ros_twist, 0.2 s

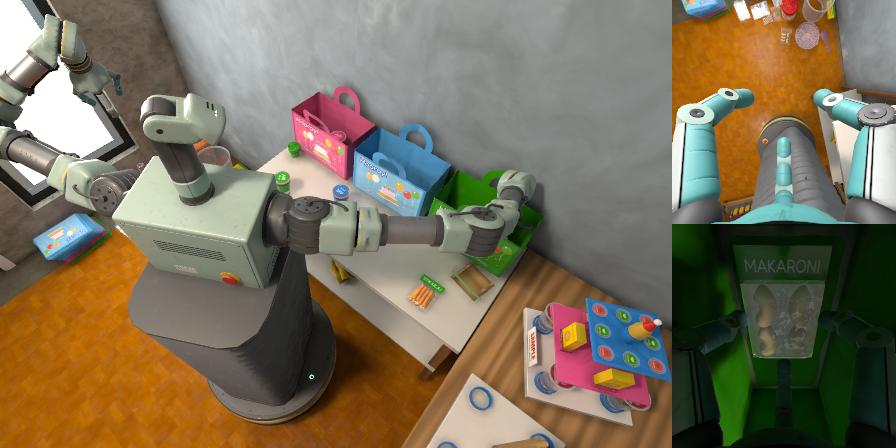R 347 -707 59, 0 0 -100, -51 86 0, 74, tips 0 -50 147, 41 23 147, -33 19 146. L 371 469 374, 25 19 -95, 94 -27 19, 71, tips 0 44 146, 38 -22 147, -38 -22 146. Base. Camera -367 -363 1033, 56 12 -82, 20 -98 0

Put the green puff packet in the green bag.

right_twist: {linear: {x: 0.001, y: 0.000, z: -0.091}, angular: {x: 0.00, y: 0.00, z: 0.00}}
right_gripper: {position: 0.057}
right_thumb: {thumb_x: 0.000, thumb_y: 0.013, thumb_z: -0.002}
right_index: {index_x: -0.028, index_y: 0.009, index_z: -0.005}
right_middle: {middle_x: 0.009, middle_y: -0.005, middle_z: -0.005}
left_twist: {linear: {x: 0.000, y: 0.000, z: 0.000}, angular: {x: 0.00, y: 0.00, z: 0.00}}
left_gripper: {position: 0.071}
left_thumb: {thumb_x: 0.000, thumb_y: 0.000, thumb_z: 0.000}
left_index: {index_x: 0.000, index_y: 0.000, index_z: 0.000}
left_middle: {middle_x: 0.000, middle_y: 0.000, middle_z: 0.000}
cmd_vel: {linear: {x: 0.000, y: 0.000}, angular: {z: 0.00}}
